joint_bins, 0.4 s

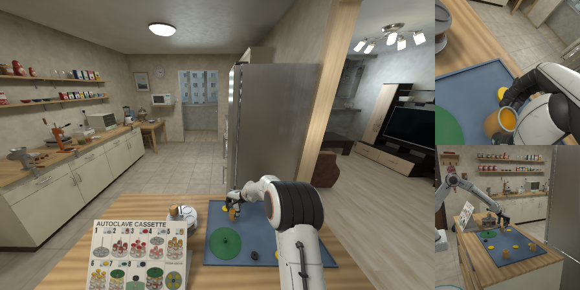R joints 2 33 98 41 25 -73, 735 57 81, 0 0 -100, 91 41 0, 46, tips 21 33 176, 34 100 178, 9 101 178, -14 57 89, -30 57 80. Torso joints 574. Base. Camera 36 156 819, 93 0 -37, 0 -100 0

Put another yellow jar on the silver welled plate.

107 111 117 67 142 200 57 128 128 128 128 127 127 128 127 127 128 129 125 127 129 126 128 128 128 128
